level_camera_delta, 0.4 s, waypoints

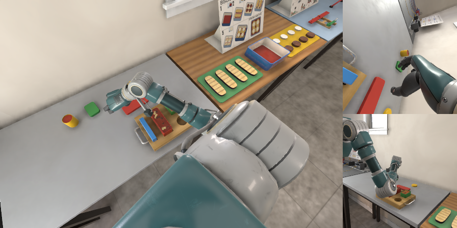R -239 573 346, -25 86 44, -86 0 -51, 64, tips 15 7 124, 23 86 125, 6 86 126, -10 41 66, -22 39 59. Base. Camera 688, 0 88 47, 100 0 0

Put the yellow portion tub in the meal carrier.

R337506475502506502501t500499500i500500500m500501500r500500499l500500500
